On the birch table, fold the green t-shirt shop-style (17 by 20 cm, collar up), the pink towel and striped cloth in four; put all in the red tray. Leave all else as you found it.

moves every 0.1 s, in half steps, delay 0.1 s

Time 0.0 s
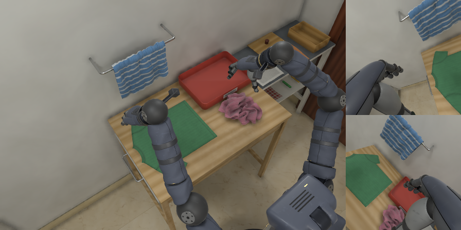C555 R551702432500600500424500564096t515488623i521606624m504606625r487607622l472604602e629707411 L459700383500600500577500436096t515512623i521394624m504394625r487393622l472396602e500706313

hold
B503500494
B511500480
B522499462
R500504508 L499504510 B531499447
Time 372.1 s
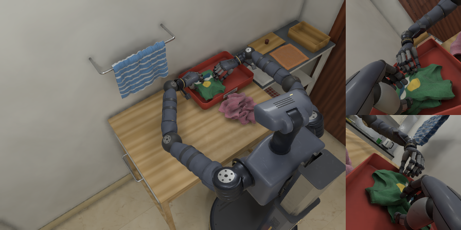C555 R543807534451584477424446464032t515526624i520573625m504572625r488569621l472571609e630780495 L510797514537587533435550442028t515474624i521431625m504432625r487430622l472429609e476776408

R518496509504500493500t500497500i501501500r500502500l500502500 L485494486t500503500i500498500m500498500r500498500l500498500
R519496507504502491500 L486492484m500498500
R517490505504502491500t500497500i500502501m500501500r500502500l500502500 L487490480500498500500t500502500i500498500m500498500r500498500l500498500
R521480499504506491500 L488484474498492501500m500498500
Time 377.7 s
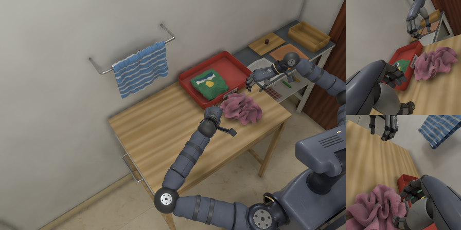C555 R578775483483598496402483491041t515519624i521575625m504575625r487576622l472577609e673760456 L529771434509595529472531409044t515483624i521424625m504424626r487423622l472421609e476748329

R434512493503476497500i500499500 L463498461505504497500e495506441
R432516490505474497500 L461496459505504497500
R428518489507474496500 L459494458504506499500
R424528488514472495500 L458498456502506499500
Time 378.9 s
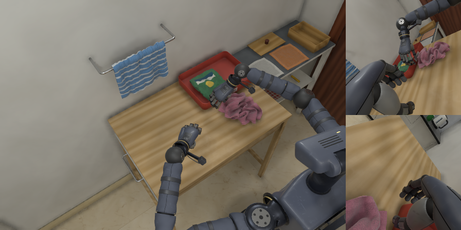C555 R537797477490598518421503439040t515519624i521574626m504575625r487575622l472577609e630762455 L501769407517591538463541417044t515483624i521424625m504424626r487423622l472421609e478755293

R500532500 L466498464504504499500
R502532501 L467498467504504499500
R502528501 L471498470502504499500
R501526502 L472498474
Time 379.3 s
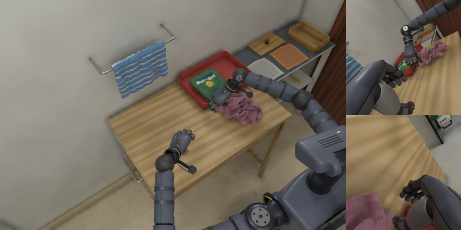C555 R537803477490598518421503438040t515519624i521574626m504575625r487575622l472577609e630766455 L495769401519590540461544419044t515483624i521424625m504424626r487423622l472421609e480756287

R503524503 L476498475502502499500
R504520501 L477498477502504499500
R504518501 L481498478
R503518503 L482498481502502501500
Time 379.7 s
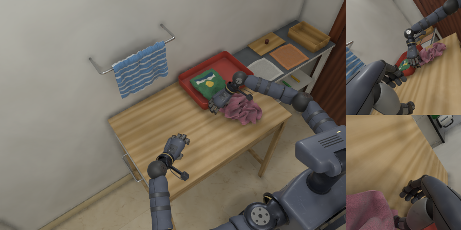C555 R538809478490598518421503438040t515519624i521574626m504575625r487575622l472577609e631768455 L490768395521589540460546421044t515483624i521424625m504424626r487423622l472421609e482756283

R505516503 L484498483
R505514503 L486500484501502498500
R503512503 L485500486501502498500
R502508501 L490500491
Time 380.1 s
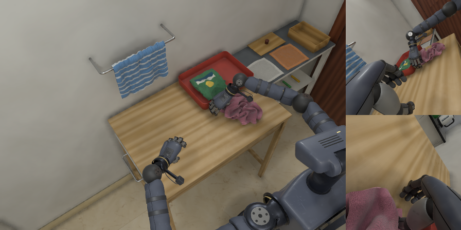C555 R538811478490598518421503438040t515519624i521574626m504575625r487575622l472577609e631770455 L487768392522588541459547421044t515483624i521424625m504424626r487423622l472421609e483756281

hold
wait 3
Rt501500500
L501498502
Ri501501500
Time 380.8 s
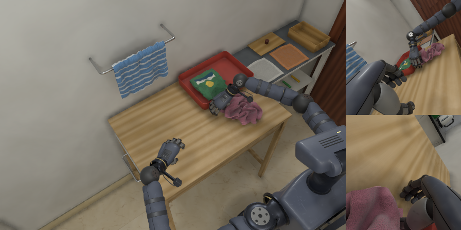C555 R538812478489598518421503439040t515519624i521574625m504575625r487575622l472577609e632770455 L486768391522588541459547422044t515483624i521424625m504424626r487423622l472421609e483756281

hold
hold
Rt500503500i500498500m500499500r500493500l500494500
Rt501512498i500494499m500497499
Rt502522495i500489498m500494498l500495500
